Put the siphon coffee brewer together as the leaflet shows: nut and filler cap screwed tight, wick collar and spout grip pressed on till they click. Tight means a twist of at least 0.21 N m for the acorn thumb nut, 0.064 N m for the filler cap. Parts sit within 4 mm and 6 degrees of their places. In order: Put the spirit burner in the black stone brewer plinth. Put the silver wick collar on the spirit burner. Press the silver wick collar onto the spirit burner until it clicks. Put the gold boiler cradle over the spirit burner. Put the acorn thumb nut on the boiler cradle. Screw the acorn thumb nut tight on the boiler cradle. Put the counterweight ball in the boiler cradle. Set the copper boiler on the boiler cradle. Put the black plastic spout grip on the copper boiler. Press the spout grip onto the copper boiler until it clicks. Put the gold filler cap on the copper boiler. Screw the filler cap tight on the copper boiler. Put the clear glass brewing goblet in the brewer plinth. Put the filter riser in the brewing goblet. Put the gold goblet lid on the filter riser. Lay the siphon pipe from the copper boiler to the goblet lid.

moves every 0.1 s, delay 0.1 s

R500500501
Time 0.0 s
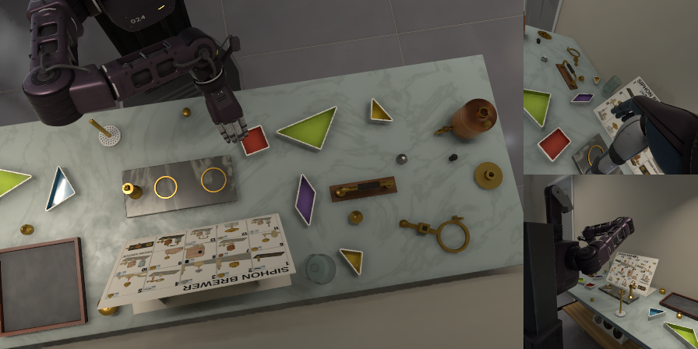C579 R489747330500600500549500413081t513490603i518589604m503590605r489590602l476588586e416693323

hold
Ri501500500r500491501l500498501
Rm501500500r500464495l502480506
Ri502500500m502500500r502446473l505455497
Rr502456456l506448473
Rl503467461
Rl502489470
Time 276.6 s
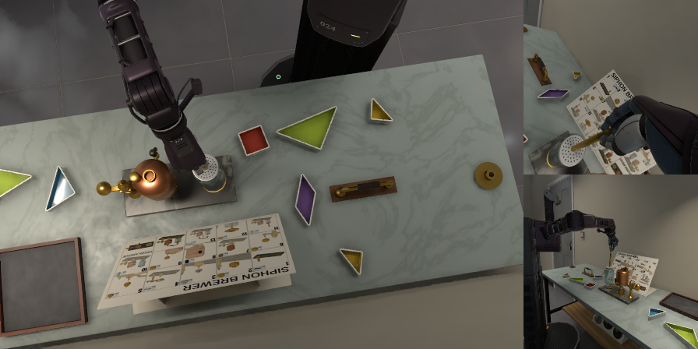C579 R472733303499600504547504412004t513530604i520547605m505546605r491536547l482535543e441690384

R503507497
R502508499
R501507501
R501504501
hold
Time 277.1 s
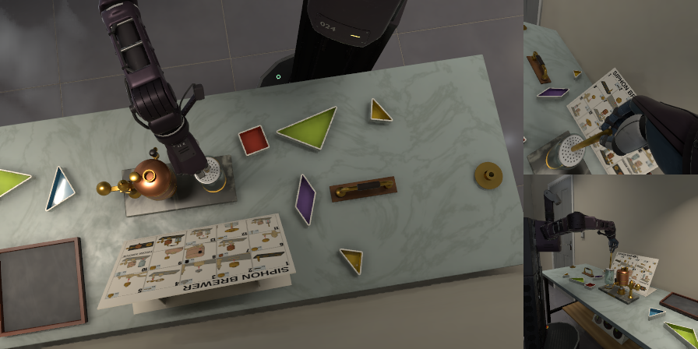C579 R473737302499600504547504412004t513530604i520547605m505546605r491536547l482535543e441691383

hold
hold
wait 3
R501506501
R501513502
R501522503
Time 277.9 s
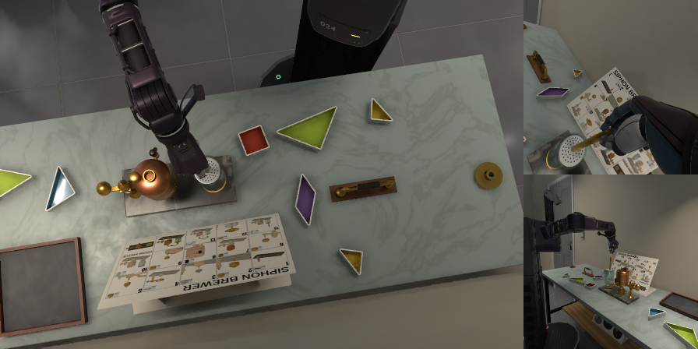C579 R473739302499600504547504412004t513530604i520547605m505546605r491536547l482535543e441692383

R502528503
R502532503
R502532503
R501530503e499509500
R501526503e499507501
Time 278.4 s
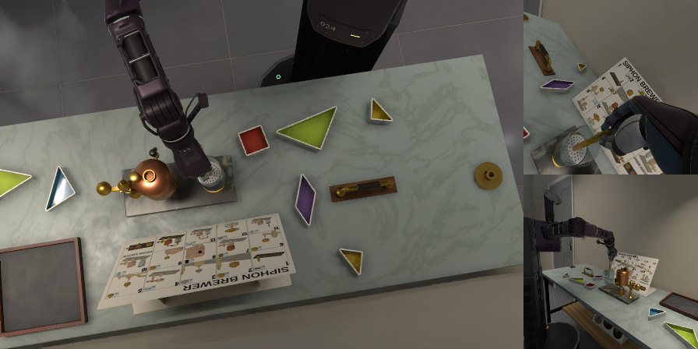C579 R473754303499600504547504412004t513530604i520547605m505546605r491536547l482535543e440698383

R502519502e500505499
R502514502
R502508501
R501505501
hold
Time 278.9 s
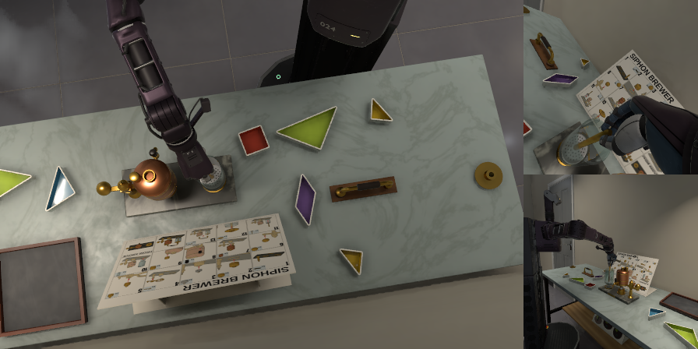C579 R473763304499600504547504412004t513530604i520547605m505546605r491536547l482535543e440700383

R501501500
R501501500
hold
Rt500507498i498495498m500497499
Rt500502499i499498499m500499499
Rt500499500i500501500m500501500
R501501500t500497500i501503500m500504500
Rt500495500i500505500m500506500
Rt500491500i500510500m500513500r500500501l500499503
Rt500494500i500508500m500509500r500498505
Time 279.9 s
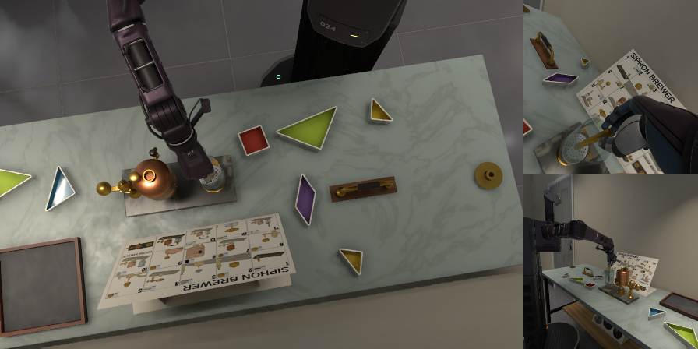C579 R473763304499600504547504412010t513527604i520550605m505549605r491536547l482535543e440701383

Ri500505500r500499504l501498505
Rl500500503
Rr500500502l500500502
Rl500500501
Rr500500502l500500501
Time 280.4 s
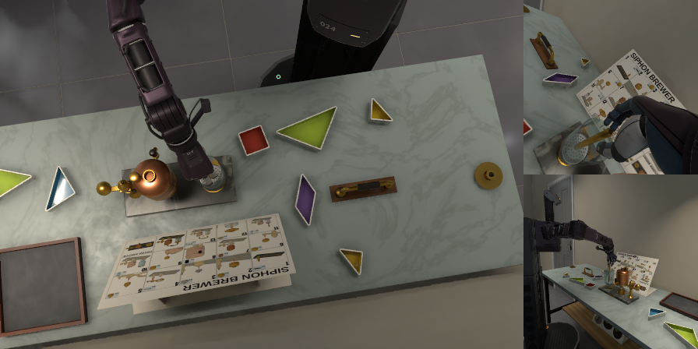C579 R473763304499600504547504412025t513521604i520558605m505558605r491534553l481534548e440701383

Rr500500502l500500501
hold
Rl501500501
R501498500r500500501
R501492500
R501484500t500494500i500506500m500506500l500499501
R502475500t500493500i500507500m500507500
R504471500499501500500
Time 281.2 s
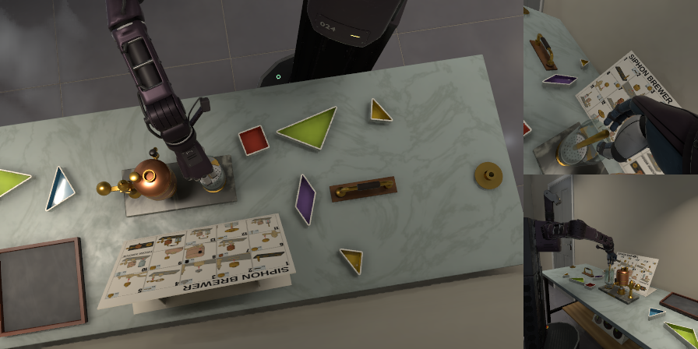C579 R473760304499600504547504412027t513520605i520559605m505559605r491534555l482533550e440700383

R510476496499503500500
R517486491499505500500
R525501486499508500500
R530513483498510500500e507497475
R528522484498509499500e508501474
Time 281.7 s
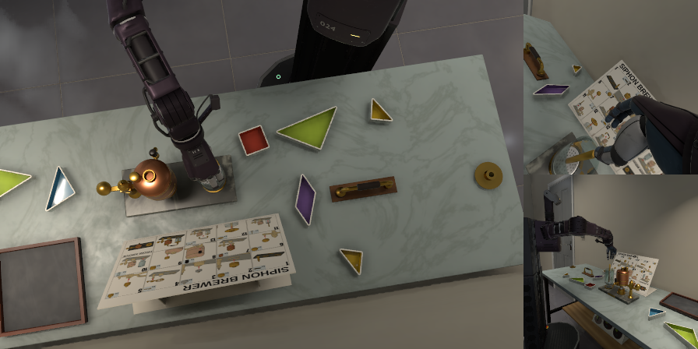C579 R479751301499600502541502409039t512514604i520565605m505565605r491534555l482533550e441696380

R522524488498507499500
R513522494
R506517498499502500500
R503509500
hold
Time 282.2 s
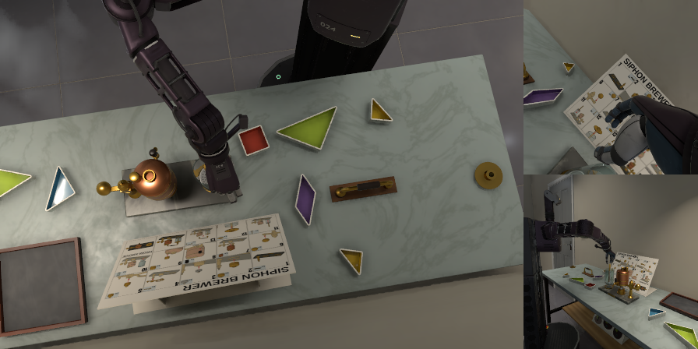C579 R488762295500600500531500405039t512514604i520565605m505565605r491534555l482533550e444699370

hold
R501500501
B500500501
B496503508
B489509520
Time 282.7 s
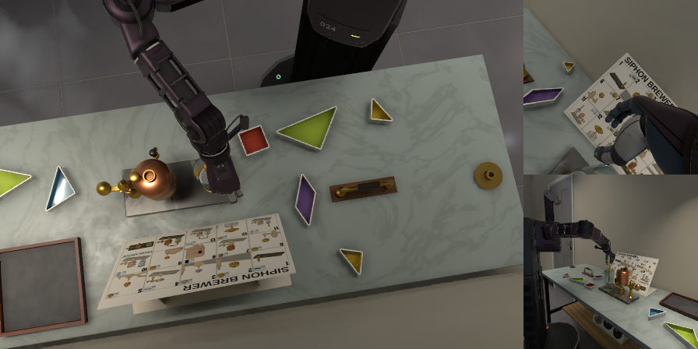C579 R488763295500600499531499405039t512514604i520565605m505565605r491534555l482533550e444699370

B481516535
B474522549
B468526560
B463529568
B461531572
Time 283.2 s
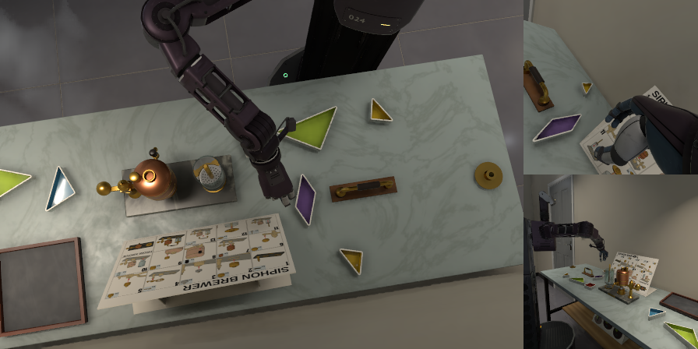C579 R521763293500600500546500411039t512514604i520565605m505565605r491534555l482533550e462699361

B460532575
B460531575
B462529569
B467526561
B473522551
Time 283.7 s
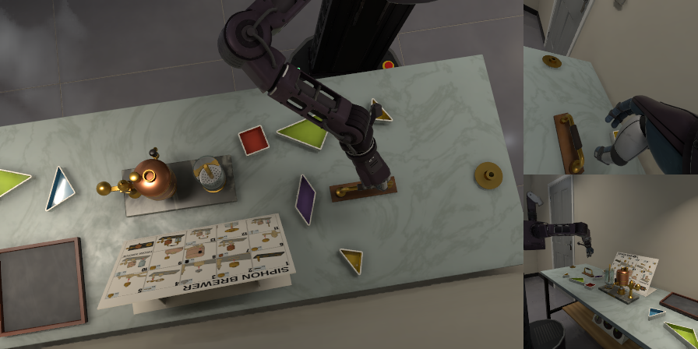C579 R572763302500600499568500427039t512514604i520565605m505565605r491534555l482533550e497699352

B480516538
B487511524
hold
hold
hold
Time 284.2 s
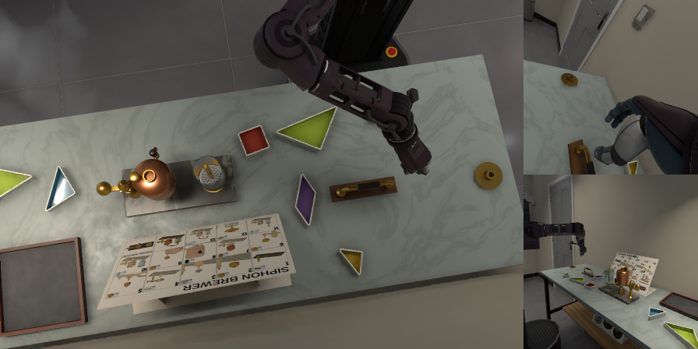C579 R590763309500600499575500434039t512514604i520565605m505565605r491534555l482533550e514699351

hold
hold
R503500502
R509503501
R517508501
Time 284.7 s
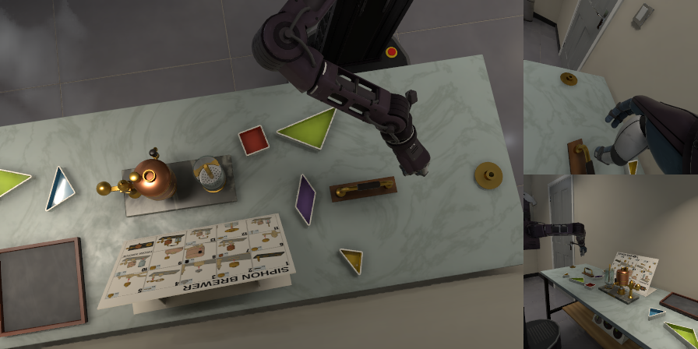C579 R590763308500600500575499433039t512514604i520565605m505565605r491534555l482533550e514700350

R529514500
R539518500
R546521501
R547522501e541516481
R547523501
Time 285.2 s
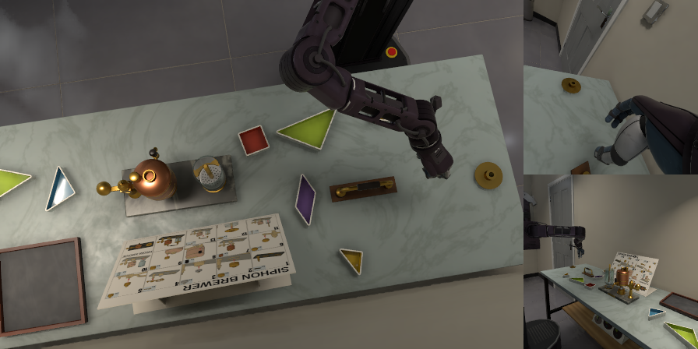C579 R608772308500600500575500433039t512514604i520565605m505565605r491534555l482533550e527705342

R548523501
R549524501
R549524501
R548523501e548519497
R547523501
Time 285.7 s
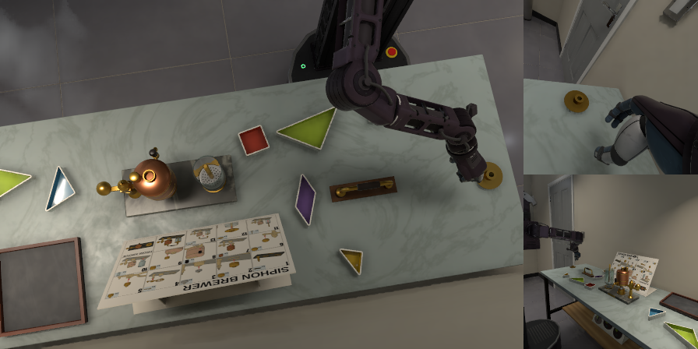C579 R633785308500600500575500433039t512514604i520565605m505565605r491534555l482533550e551716336

R547524501
R547524501
R542522501
R536520501
R525516501e528519513
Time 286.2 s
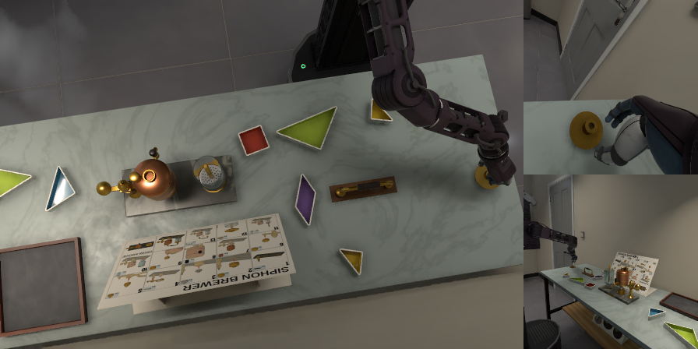C579 R656797308500600500575500433039t512514604i520565605m505565605r491534555l482533550e576726339

R515513500e517518511
R506507499e507512507
R502502500500500500500
hold
hold
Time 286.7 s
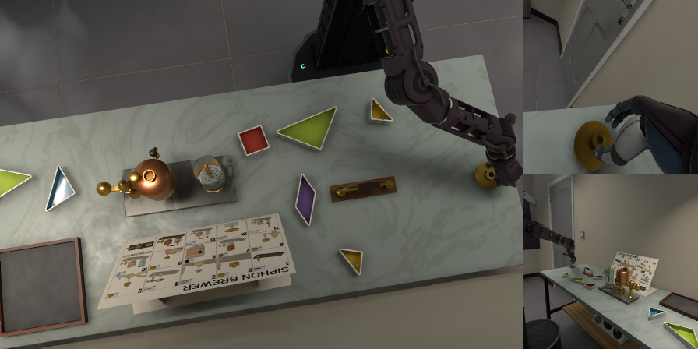C579 R662802308500600500575500433039t512514604i520565605m505565605r491534555l482533550e585733344

hold
hold
R499499500
hold
hold
R500500501
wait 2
R499506501e499508503
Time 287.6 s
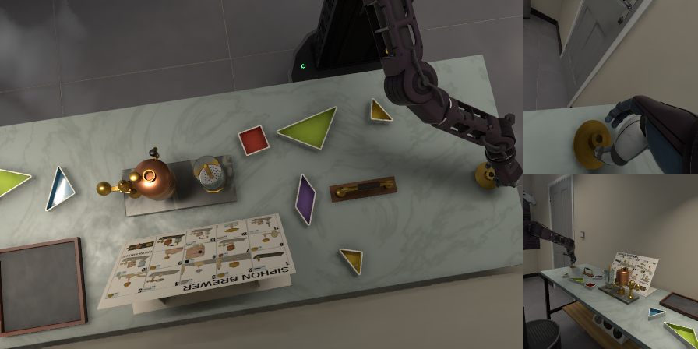C579 R661802308500600500575500433039t512514604i520565605m505565605r491534555l482533550e585733343

R499512501e500515506
R499516501e502519509
R500515501499500500500e503517510
R500510501
R500504501
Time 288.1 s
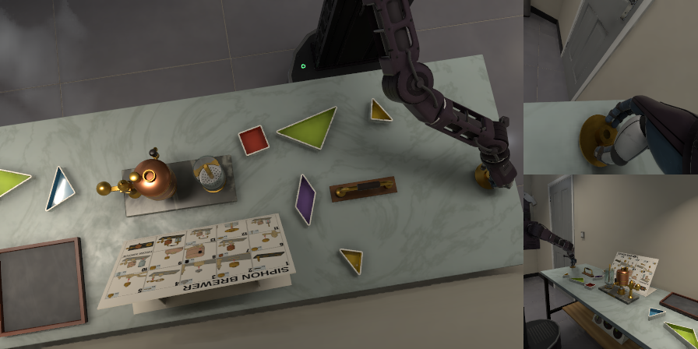C579 R661808308500600500575500433039t512514604i520565605m505565605r491534555l482533550e585740347

hold
Rt500507500i500494500m500495500
Rt500503500i500498500m500498500
Rt500508499i499497500m500497500r500500499l501500499
Rt500505500i500495500m500496500r500499500l501500500
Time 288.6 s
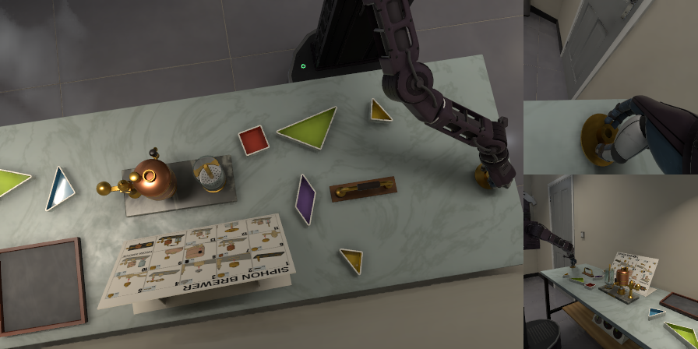C579 R661809308500600500575500433032t513518605i520562605m505562605r491534555l482533550e585741347

Rt500504500i500495500
Rt500503500i500495500m500496500r500500501
Rt500498500i500499500m500496500
Rt500499500i500499500m500498500
Rt501506499i499496499r500500499
Rt501512497i499494498m500496498r500500497l500500498
hold
R500497501i499494499l501500498
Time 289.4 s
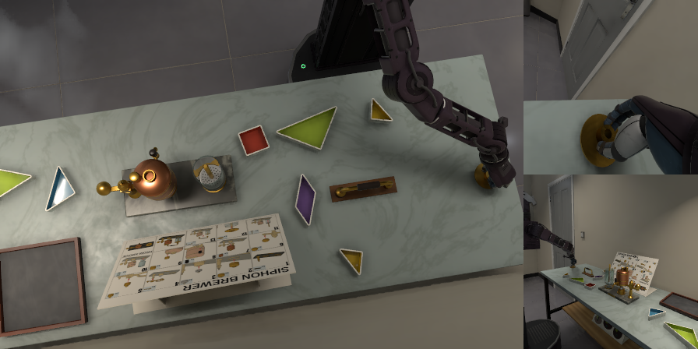C579 R661809308500600500575500433023t513522604i520556605m505557605r492534555l482533550e585741347

R501493501m500495499r500500498l501500498e497501499
R501486500t500510498r500500498e494501498
R500481501r500500498l500500498
R500477501t501512497i499493498m500495498r500500498l500500498
R500478501t501514497i499493498m500494498r500500498
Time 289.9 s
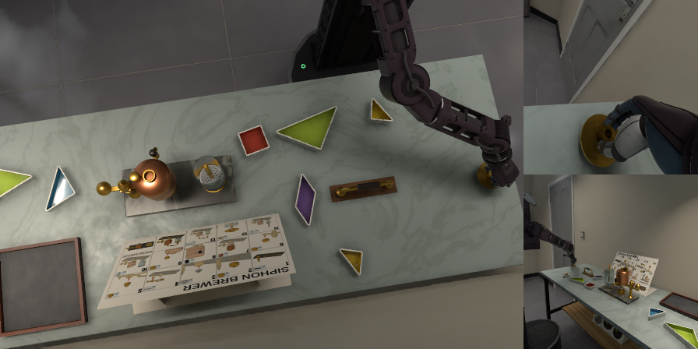C579 R661804308500600500575500433022t512522604i520556606m505556605r492534551l483533547e583740346

R500486500t501515496i499492498m500494497r500500498l500500498
Rr500501498l500501498
hold
Rr500501499
R500499502
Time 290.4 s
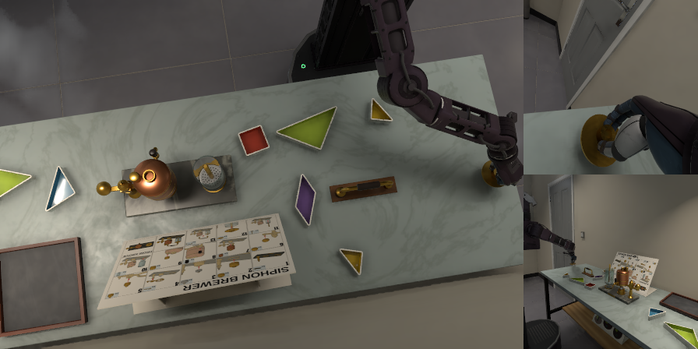C579 R661798308500600500575500433021t512522604i520556606m505556605r492534548l482534544e582738344

hold
Rt502514496m500494498r500501499l500501499 B499496495
B495484482
B489469465
B484458452
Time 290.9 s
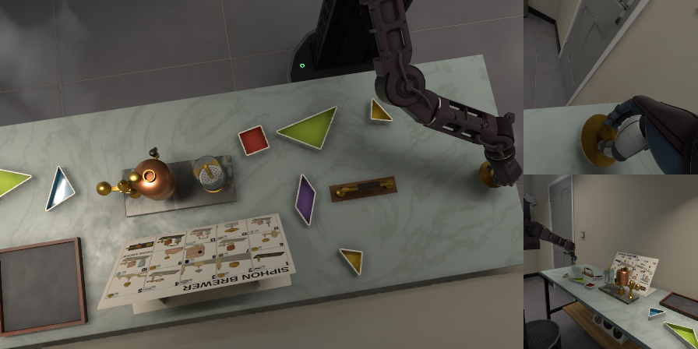C579 R657799307499600500573500432021t512522604i520556606m505556605r492535547l482535543e577738345

B483455449
B486461456
B491474471
hold
hold
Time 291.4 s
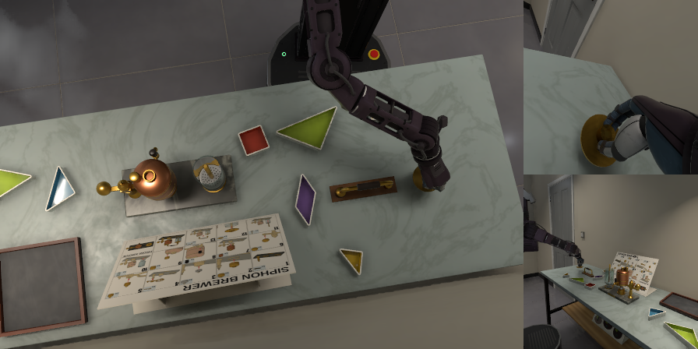C579 R613798305501600500562499421021t512522604i520556606m505556605r492535547l482535543e543738354

hold
hold
hold
hold
hold
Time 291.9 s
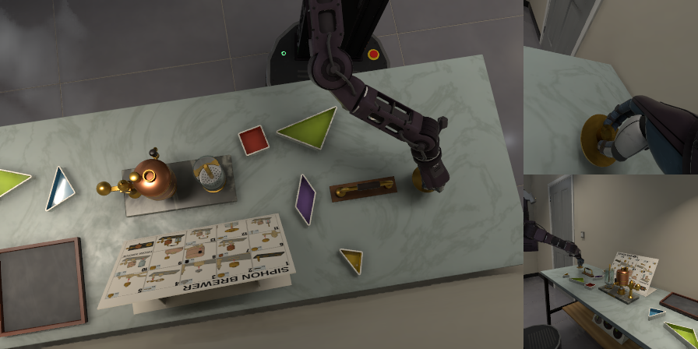C579 R614798304500600500562500421021t512523604i520556606m505556605r492535547l482535543e542738354

hold
hold
hold
R498490501
R495479501
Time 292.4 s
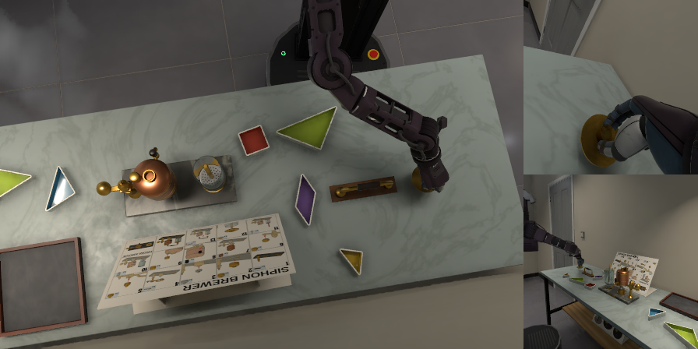C579 R614798304500600500562500421021t512523604i520556606m505556605r492535547l482535543e542738354

R486469501
R475464501
R464463501
R458467501e455480497
R452470501
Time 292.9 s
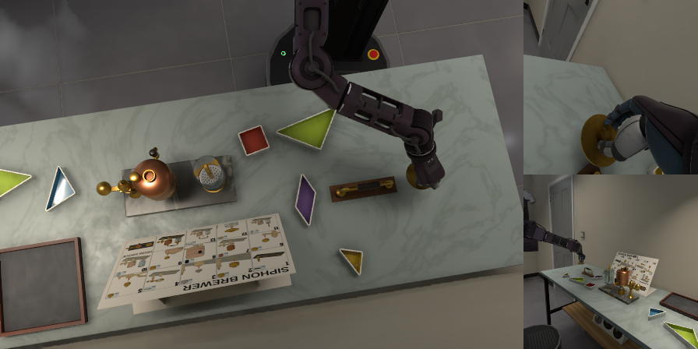C579 R605784304500600499562499421021t512523604i520556606m505556605r492535547l482535543e529731351

R450474501
R449477501
R449480501
R448481501
R447482501e458484518
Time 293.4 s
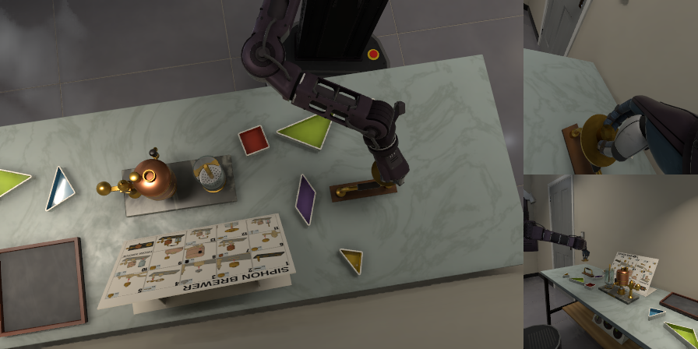C579 R579771304500600499562499421021t512523604i520556606m505556605r492535547l482535543e505723355

R447484501e460483520
R447485501
R447486501
R447486500
R446488500
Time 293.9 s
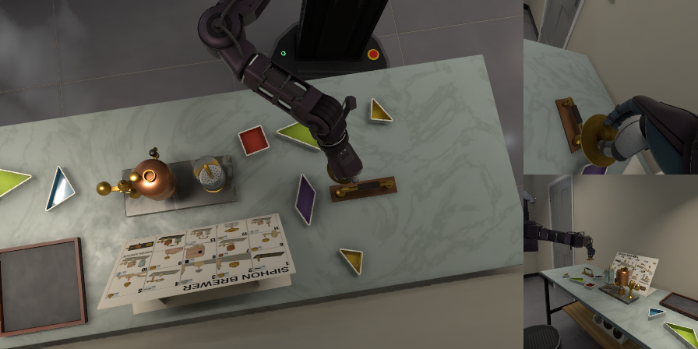C579 R551763304500600499562499421021t512523604i520556606m505556605r492535547l482535543e485717366

R447489501
R448490501
R447489501
R446490501
R447491501e486493520
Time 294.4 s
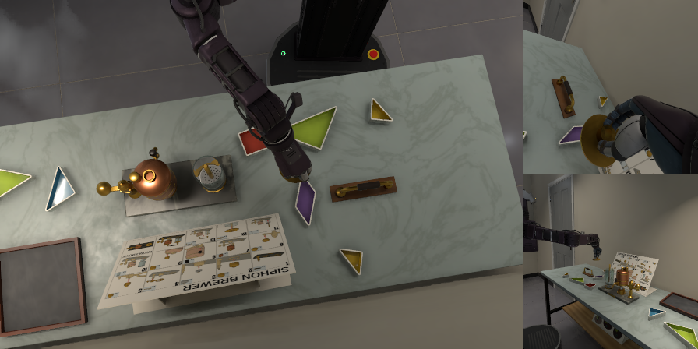C579 R522757304500600500562500421021t512523604i520556606m505556605r492535547l482535543e472714379

R447492500
R447492500
R446493501
R446493501
R452494501t501514496m500495499r499501500
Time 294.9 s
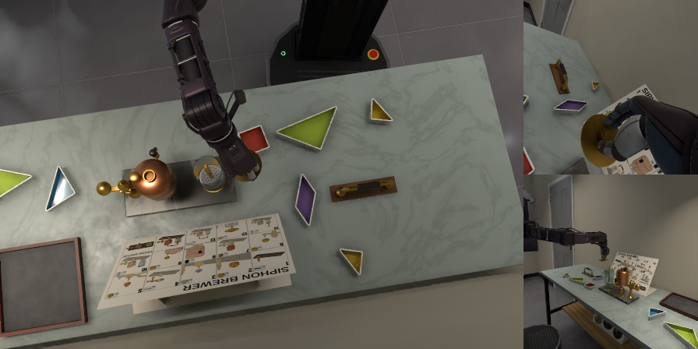C579 R493753304500600500562499421021t512523604i520556606m505556605r492535547l482535543e467711387

R458496501
R470500501
R483503500
R493503500
R499501501
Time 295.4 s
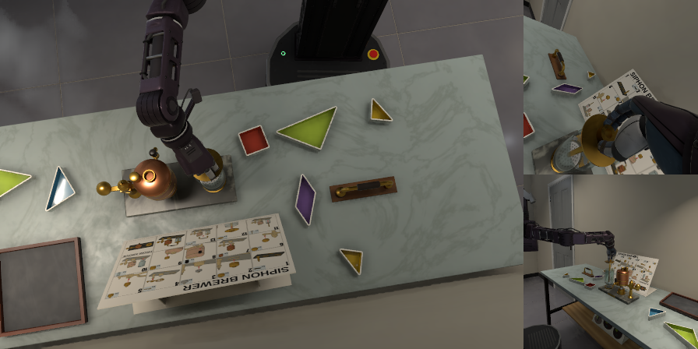C579 R474753304500600500562499421021t512523604i520556606m505557605r491536547l482535543e467712387

hold
hold
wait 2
R502498501
R503498501
hold
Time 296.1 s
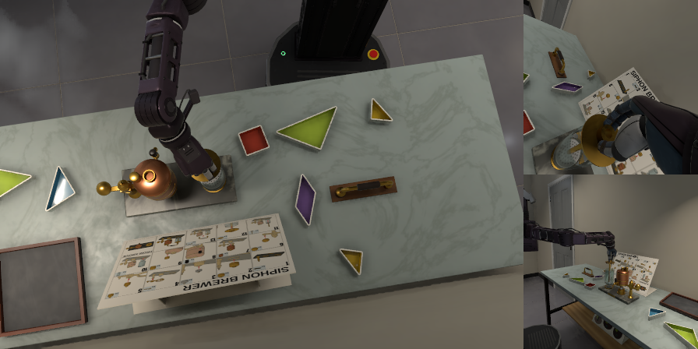C579 R473753304500600500562500421021t512523604i520556606m505557605r491536547l482535543e467712387

hold
hold
R500502501
R500505500
R501512500
R501517501
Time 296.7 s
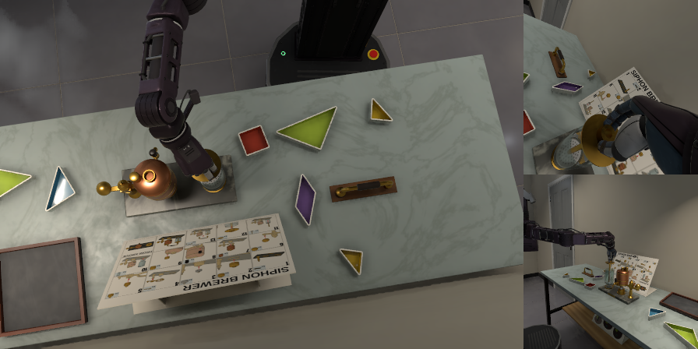C579 R473754304500600500562500421021t512523604i520556606m505557605r491536547l482535543e467712387

R501519501
R501518501e501505499
R501516501e501504499
R501513501e501504500
R501511501e501504498
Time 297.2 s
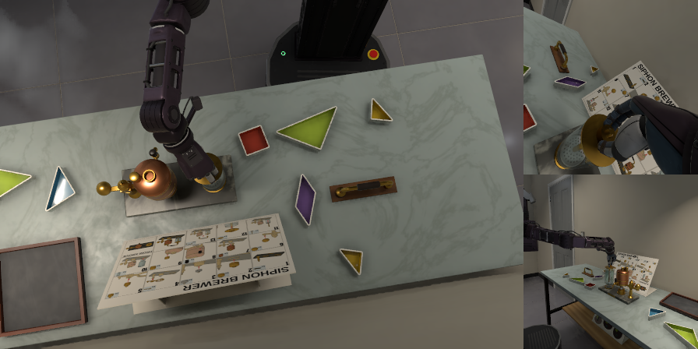C579 R473764304500600500562500421021t512523604i520556606m505557605r491536547l482535543e467715386

R501508501t503514496m500494498
R501503501
hold
hold
R501500501t501507498i500496499m500497499
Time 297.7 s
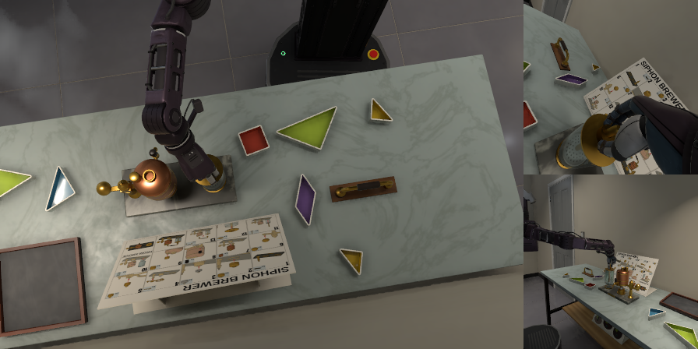C579 R473767304500600500562500421021t513523604i520556606m505557605r491536547l482535543e468716386

Rt499500500i500499500m500500501
Rt500498500i500502500m500502500
Rt500496500i500504500m500504500
Rt500492500i500509500m500509500r500500501l500500501
Rm500508500r500498505l500499504
Ri500505500m500504500r500499503
Rr500498505
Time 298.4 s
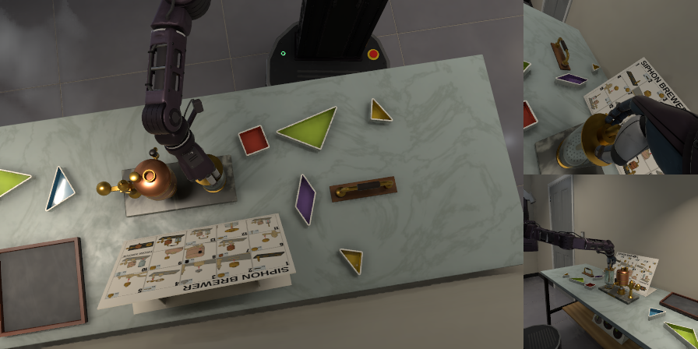C579 R473768304500600500562500421039t512514604i520565606m505565606r491535550l482534545e468717386

Rr500499504l501498503
Ri500499500l501499503
hold
Rr500500501
Rl500500501
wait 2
R502490501
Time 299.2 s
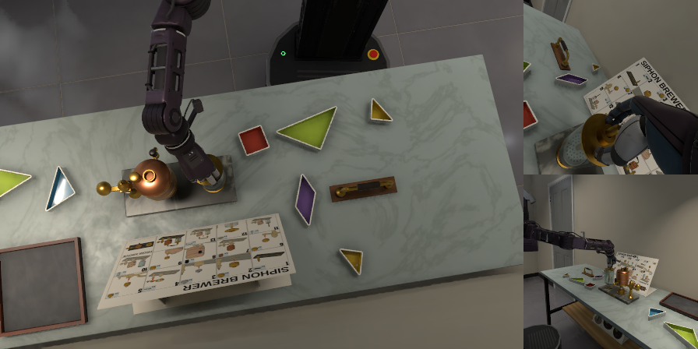C579 R473767304500600500562500421040t512513604i520565606m505565606r491534555l482532550e468717386

R502480501
R501470501
R502467501t500505500i500496500m500495500
R512474500500501500500i500496499m500497499
R523485499501503500500m500496500
